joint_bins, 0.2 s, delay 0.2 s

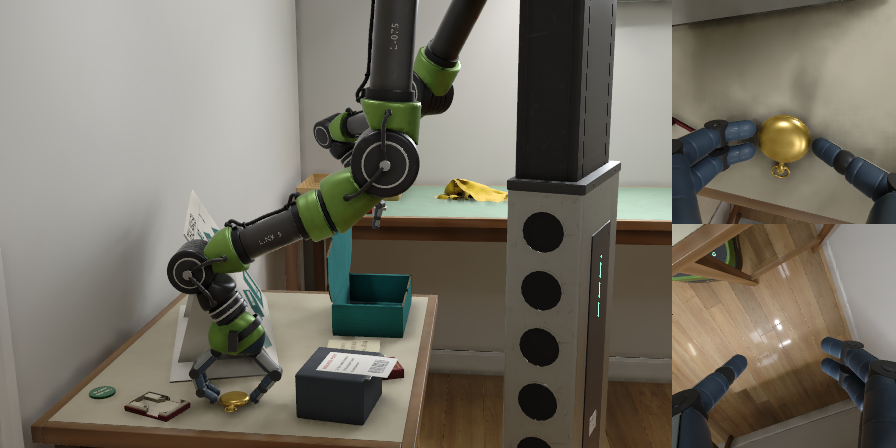R joints 22 28 50 -16 -115 -24, 506 -426 130, 0 0 -100, 100 0 0, 74, tips 0 -46 145, 12 45 147, -12 45 147. L joints 27 -3 71 1 -103 1, 320 338 5, 8 4 -100, -88 -47 -9, 50, tips 0 34 131, 12 -33 133, -12 -33 133. Torso joints 833. Base. Camera -462 1310 583, 50 -84 -23, -86 -51 -2

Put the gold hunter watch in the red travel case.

128 128 128 128 128 128 150 128 128 128 128 128 128 128 128 128 128 128 128 128 128 128 65 128 118 127 128 138 126 128 138 126 128 128 128 128
